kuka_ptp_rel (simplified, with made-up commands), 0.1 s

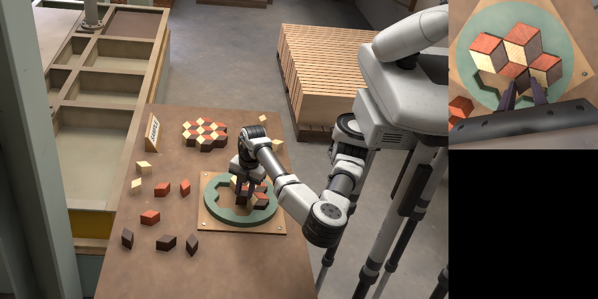R joints -72 93 83 141 83 92 50, 544 7 62, 0 0 -100, -88 48 0, 30. Torso joints 615. Base. Camera 683 1073 1020, -4 -80 -59, -100 -1 9

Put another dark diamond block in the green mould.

GRIP(44.6)
